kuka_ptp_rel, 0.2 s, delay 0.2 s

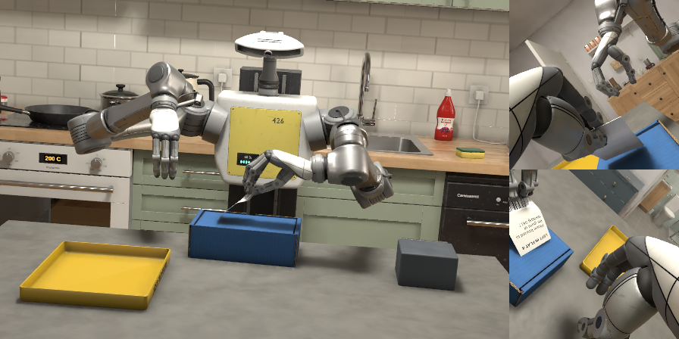R joints 69 54 -38 112 63 -94 52, 684 -202 169, 0 1 -100, 99 17 0, 39, tips 14 23 134, 24 78 135, 7 79 135, -11 80 132. L joints 68 23 -12 61 109 -80 -54, 753 3 157, -3 -69 -72, 3 72 -69, 0, tips 17 -42 134, 24 -54 136, 6 -56 134, -11 -51 131. Torso joints 581. Base. Camera 2516 91 559, -98 -5 -20, -6 100 6

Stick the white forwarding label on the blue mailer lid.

R: GRIP(39.0)
L: PTP_REL {A1 -1.05, A2 -0.09, A3 0.28, A4 -0.80, A5 -0.05, A6 -0.59, A7 -1.73}
L: SET_thumb({thumb_x -0.1, thumb_y -0.7, thumb_z -0.9})
